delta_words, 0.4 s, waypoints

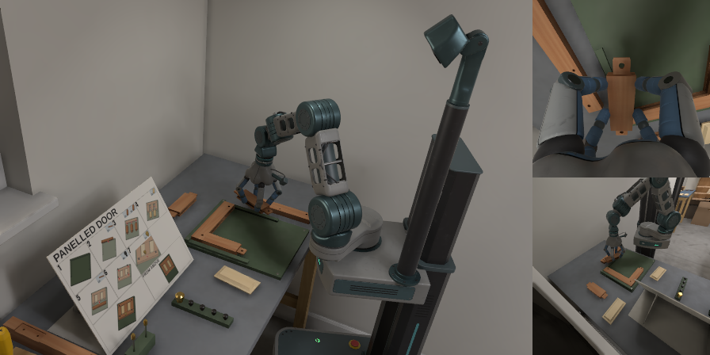R 59 965 1462, -6 100 4, -100 -5 -6, 65, tips 0 -42 157, 42 0 157, 0 42 157, -42 0 157. Base. Camera 1850, 5 51 86, 100 -10 0

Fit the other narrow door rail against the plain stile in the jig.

R right 18 down 22 near 26 tipnear 2 ccw 18 tipright 4 close 15t500506499i489500497m500489497r511500497 B500500500
